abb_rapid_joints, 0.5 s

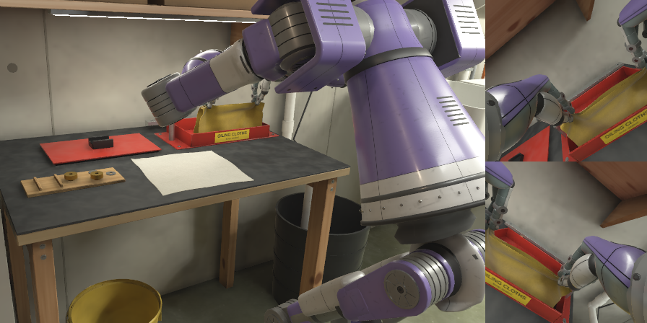R joints 90 43 -68 109 18 -67 65, 623 -124 133, 34 2 -94, 94 5 34, 0, tips 16 35 125, 23 47 125, 8 47 126, -10 43 56. L joints 86 29 -64 106 12 -76 63, 621 53 133, 34 -1 -94, -94 4 -34, 0, tips 15 -39 125, 24 -51 126, 4 -50 125, -10 -43 55. Torso joints 359. Base. Camera -546 722 433, 77 -54 -34, -55 -83 7
T_ROB_R: MoveAbsJ [89.8,42.8,-68.0,109.3,18.3,-67.5,65.3], vmax, fine, tool0;
T_ROB_R: g_MoveTo 0.0;
T_ROB_R: Set_thumb [16.1,35.0,125.2];
T_ROB_R: Set_index [23.0,47.1,124.7];
T_ROB_R: Set_middle [7.7,47.5,125.5];
T_ROB_R: Set_ring [-10.2,42.9,55.5];
T_ROB_L: MoveAbsJ [86.0,29.3,-63.5,105.9,11.6,-76.5,62.8], vmax, fine, tool0;
T_ROB_L: g_MoveTo 0.0;
T_ROB_L: Set_thumb [15.3,-39.4,125.2];
T_ROB_L: Set_index [24.5,-50.9,125.9];
T_ROB_L: Set_middle [4.0,-49.6,125.1];
T_ROB_L: Set_ring [-9.9,-42.8,55.3];
Set_torso [359.1];
Set_base [0.0,0.0,0.0];

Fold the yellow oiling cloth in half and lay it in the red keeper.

T_ROB_R: MoveAbsJ [88.5,41.9,-68.2,106.8,16.1,-65.1,65.6], vmax, fine, tool0;
T_ROB_R: Set_thumb [17.5,59.2,115.5];
T_ROB_R: Set_index [20.0,37.5,120.7];
T_ROB_R: Set_middle [4.8,37.4,119.2];
T_ROB_R: Set_ring [-10.2,42.1,56.1];
T_ROB_L: MoveAbsJ [85.0,28.6,-64.0,103.1,9.6,-73.6,63.1], vmax, fine, tool0;
T_ROB_L: Set_thumb [17.4,-63.5,115.1];
T_ROB_L: Set_index [20.6,-39.1,121.6];
T_ROB_L: Set_middle [5.3,-40.0,119.5];
T_ROB_L: Set_ring [-9.9,-42.9,55.3];
